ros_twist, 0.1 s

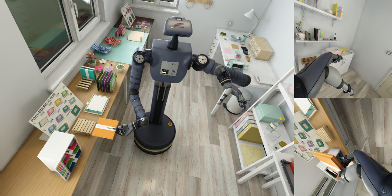R 494 -349 210, 39 -89 26, 1 -27 -96, 10, tips 15 34 125, 24 59 125, 6 58 126, -10 43 56, -22 42 51. L 492 330 596, 78 -23 -58, -41 -89 -20, 96, tips 15 12 123, 21 -106 124, 4 -106 125, -13 -107 122, -28 -104 102. Base. Camera 1118 -143 1263, -68 0 -74, -8 99 8

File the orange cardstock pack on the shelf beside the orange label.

right_twist: {linear: {x: 0.000, y: 0.000, z: 0.000}, angular: {x: 0.00, y: 0.00, z: 0.00}}
right_gripper: {position: 0.000}
right_thumb: {thumb_x: 0.000, thumb_y: 0.000, thumb_z: 0.000}
right_index: {index_x: 0.000, index_y: 0.000, index_z: 0.000}
right_middle: {middle_x: 0.000, middle_y: 0.000, middle_z: 0.000}
right_ring: {ring_x: 0.000, ring_y: 0.000, ring_z: 0.000}
right_little: {little_x: 0.000, little_y: 0.000, little_z: 0.000}
left_twist: {linear: {x: 0.000, y: 0.000, z: 0.000}, angular: {x: 0.00, y: 0.00, z: 0.00}}
left_gripper: {position: 0.096}
left_thumb: {thumb_x: 0.000, thumb_y: 0.000, thumb_z: 0.000}
left_index: {index_x: 0.000, index_y: 0.000, index_z: 0.000}
left_middle: {middle_x: 0.000, middle_y: 0.000, middle_z: 0.000}
left_ring: {ring_x: 0.000, ring_y: 0.000, ring_z: 0.000}
left_little: {little_x: 0.000, little_y: 0.000, little_z: 0.000}
cmd_vel: {linear: {x: 0.295, y: 0.000}, angular: {z: -0.03}}
